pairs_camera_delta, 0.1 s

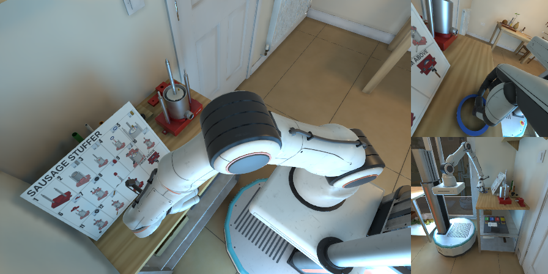R -102 214 877, -10 34 93, 79 -55 28, 0, tips 25 53 154, 26 77 156, 9 63 90, -14 60 80, -31 59 72. Base. Camera 1614, -5 -51 -86

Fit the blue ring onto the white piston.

position x=+0 y=-4 z=-7 thumb thumb_x=+0 thumb_y=+3 thumb_z=-1 index index_x=+1 index_y=-4 index_z=-2 middle middle_x=+0 middle_y=+0 middle_z=+0 ring ring_x=+0 ring_y=+1 ring_z=-1 little little_x=+1 little_y=+0 little_z=+0 | base forward=+0 left=+0 turn_left=+0.0
